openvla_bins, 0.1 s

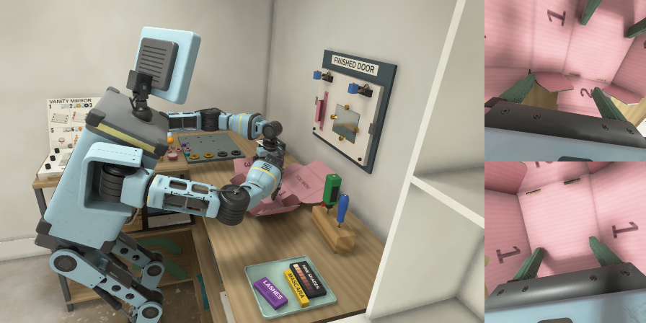R 86 158 1343, -15 69 71, 95 -10 29, 89. L 112 53 1442, -9 91 40, -95 4 -31, 110. Base. Camera 1549, 4 -90 -43

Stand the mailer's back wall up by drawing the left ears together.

128 128 128 128 128 128 206 122 125 124 127 125 132 253 128 128 128
